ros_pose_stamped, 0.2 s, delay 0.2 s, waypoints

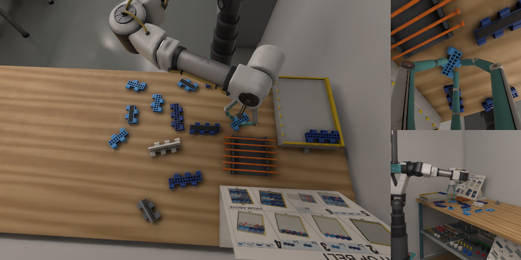R 485 -380 41, 1 0 -100, -100 10 -1, 32, tips 0 -29 199, 17 10 199, -17 10 199. Base. Camera 611 -684 682, -27 20 -94, 60 80 0
pose: {position: {x: 0.4849, y: -0.3805, z: 0.0414}, orientation: {x: -0.672, y: 0.740, z: -0.004, w: 0.006}}
gripper: {position: 0.0322}
thumb: {thumb_x: 0.0000, thumb_y: -0.0285, thumb_z: 0.1990}
index: {index_x: 0.0169, index_y: 0.0095, index_z: 0.1994}
middle: {middle_x: -0.0168, middle_y: 0.0101, middle_z: 0.1994}
base: {forward: 0.0000, left: 0.0000, turn_left: 0.000}

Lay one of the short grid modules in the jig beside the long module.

pose: {position: {x: 0.4854, y: -0.3823, z: 0.0184}, orientation: {x: -0.672, y: 0.740, z: -0.004, w: 0.006}}
gripper: {position: 0.0316}
thumb: {thumb_x: 0.0000, thumb_y: -0.0277, thumb_z: 0.1990}
index: {index_x: 0.0167, index_y: 0.0095, index_z: 0.1994}
middle: {middle_x: -0.0165, middle_y: 0.0099, middle_z: 0.1993}
base: {forward: 0.0002, left: -0.0006, turn_left: 0.001}
